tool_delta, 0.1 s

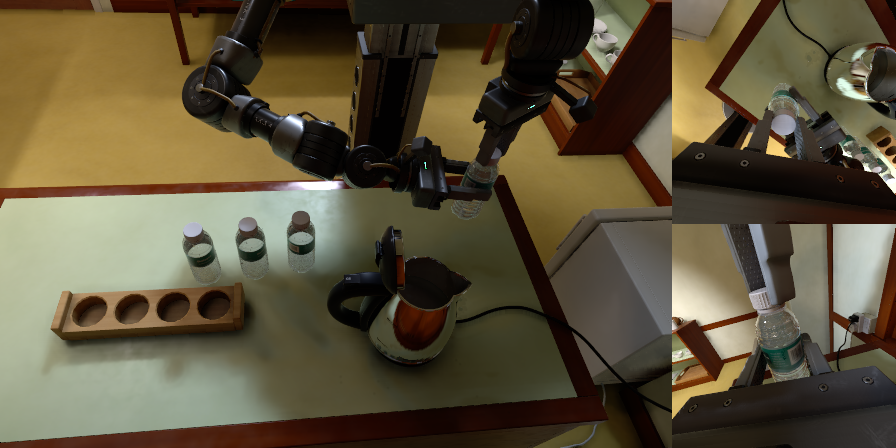R 283 552 516, 100 9 -3, -3 0 -100, 46. L 279 478 515, 0 100 0, -82 1 -58, 31. Camera 1568, 4 80 60, 100 -5 0

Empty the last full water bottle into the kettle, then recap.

R501499500498500500496 L500500499500500497469
